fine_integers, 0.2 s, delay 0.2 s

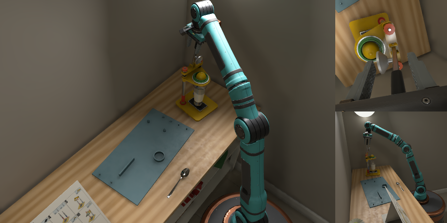R 774 -36 442, 16 3 -99, 97 20 16, 51. Base. Camera -181 640 1347, 56 -31 -77, -49 -87 0
77437,-3619,44154,19132,23541,1941,5054,0,0,0

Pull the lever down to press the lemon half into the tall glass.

78497,-6998,43263,19131,23562,1809,5054,-10,-17,2
